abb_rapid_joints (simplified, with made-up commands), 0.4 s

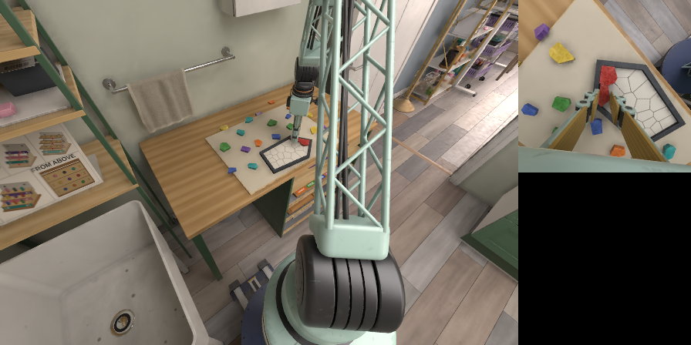R joints 41 47 108 0 25 103, 597 -485 56, 0 0 -100, -59 80 0, 27. Torso joints 160. Base. Camera 41 164 784, 50 -38 -77, -60 -80 0
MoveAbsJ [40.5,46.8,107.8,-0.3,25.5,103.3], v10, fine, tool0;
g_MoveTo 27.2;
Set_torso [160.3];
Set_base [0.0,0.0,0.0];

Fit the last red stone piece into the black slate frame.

MoveAbsJ [40.6,47.2,107.4,-0.4,25.5,103.2], v20, fine, tool0;
g_MoveTo 13.2;
